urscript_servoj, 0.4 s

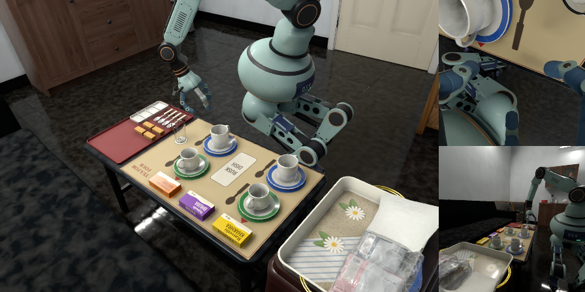R joints 121 57 102 27 53 52, -211 -375 559, 33 20 -92, -91 31 -26, 85, tips 0 -50 146, 43 25 146, -44 25 147. Torso joints 23. Base. Camera 654 -1138 1240, -57 55 -62, 74 67 -8
servoj([2.1075, 0.9988, 1.7763, 0.4714, 0.9263, 0.9041])
rq_move(103)
set_thumb([0.000, -0.050, 0.146])
set_index([0.043, 0.025, 0.146])
set_middle([-0.044, 0.025, 0.147])
set_torso([0.023])
set_base([0.000, 0.000, 0.0000])

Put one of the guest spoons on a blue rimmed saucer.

servoj([2.1043, 0.9974, 1.7773, 0.4714, 0.9252, 0.9076])
set_base([-0.077, 0.033, -0.0002])
